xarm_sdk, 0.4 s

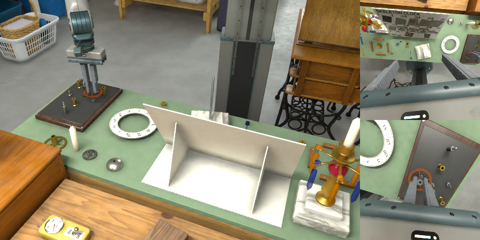R 342 -574 81, 0 0 -100, 0 -100 0, 17. L 512 -99 534, 0 0 -100, 0 -100 0, 128. Base. Camera 1381 -70 788, -78 -12 -61, -17 99 1
right.set_servo_cartesian([341.9, -574.4, 80.7, -179.8, 0.1, -0.1])
right.set_gripper_position(110)
left.set_servo_cartesian([512.5, -99.0, 534.1, -179.9, 0.1, 0.0])
left.set_gripper_position(850)
base.move(0.0, 0.0, 0.0)

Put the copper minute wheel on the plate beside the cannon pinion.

right.set_servo_cartesian([339.4, -580.0, 76.8, -180.1, 0.2, -0.1])
right.set_gripper_position(0)
left.set_servo_cartesian([512.9, -98.9, 533.9, -179.9, 0.1, 0.0])
base.move(-0.1, 0.0, 0.0)
